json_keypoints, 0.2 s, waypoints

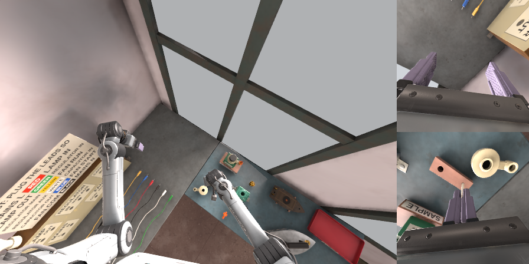R 305 -54 85, 0 0 -100, -35 94 0, 4. L 386 373 315, 0 0 -100, 0 100 0, 94. Base. Camera 215 9 1098, 36 6 -93, 16 -99 0
{"right": {"points": [305.1, -54.0, 205.1, 309.7, -65.0, 85.0, 301.2, -42.2, 85.1]}, "left": {"points": [385.6, 372.9, 434.8, 385.6, 429.9, 314.8, 385.7, 315.9, 314.8]}, "base": [0.0, 0.0, 0.000]}

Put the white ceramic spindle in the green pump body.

{"right": {"points": [300.8, -74.9, 239.4, 304.7, -83.8, 119.4, 297.3, -65.3, 119.5]}, "left": {"points": [385.6, 372.7, 434.7, 385.6, 429.7, 314.7, 385.6, 315.7, 314.7]}, "base": [-0.3, -0.1, 0.000]}
